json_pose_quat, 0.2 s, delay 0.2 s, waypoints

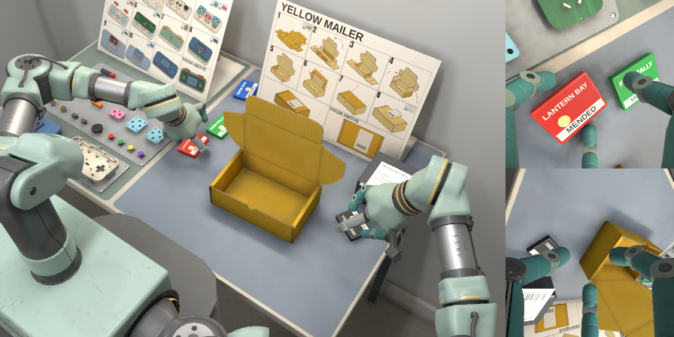R 470 -264 149, -3 50 -87, -6 87 50, 47, tips 0 -32 147, 27 16 147, -27 16 147. L 556 220 26, 45 5 -89, 89 10 45, 78, tips 0 47 146, 41 -24 147, -41 -23 147. Base. Camera -108 -425 1015, 52 36 -78, 57 -82 0
{"right": {"position": [0.470, -0.264, 0.149], "rotation": [0.005, 0.032, -0.966, -0.257], "gripper": 0.047, "thumb": [0.000, -0.032, 0.147], "index": [0.027, 0.016, 0.147], "middle": [-0.027, 0.016, 0.147]}, "left": {"position": [0.556, 0.220, 0.026], "rotation": [0.156, 0.650, 0.723, 0.174], "gripper": 0.078, "thumb": [0.000, 0.047, 0.146], "index": [0.041, -0.024, 0.147], "middle": [-0.041, -0.023, 0.147]}, "base": [0.000, 0.000, 0.000]}

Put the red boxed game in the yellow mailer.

{"right": {"rotation": [0.006, 0.031, -0.967, -0.254], "index": [0.027, 0.016, 0.146], "middle": [-0.026, 0.016, 0.146]}, "left": {"position": [0.556, 0.221, 0.025], "rotation": [0.151, 0.646, 0.727, 0.177], "gripper": 0.070, "index": [0.035, -0.020, 0.147], "middle": [-0.035, -0.020, 0.147]}}
